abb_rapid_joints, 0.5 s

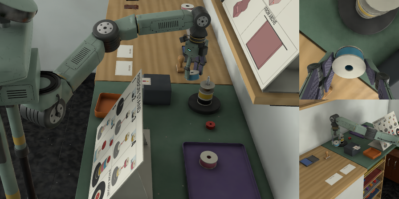R joints -51 112 96 56 68 98 -127, 819 238 87, 0 0 -100, -85 -53 0, 56. Torso joints 618. Base. Camera 339 -1027 910, 19 79 -59, 98 -19 5
MoveAbsJ [-51.3,112.5,95.7,56.2,68.2,97.9,-127.1], vmax, fine, tool0;
g_MoveTo 55.9;
Set_torso [618.4];
Set_base [0.0,0.0,0.0];

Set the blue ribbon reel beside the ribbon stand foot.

MoveAbsJ [-53.4,108.6,97.5,62.0,70.2,92.3,-129.5], vmax, fine, tool0;
g_MoveTo 53.4;
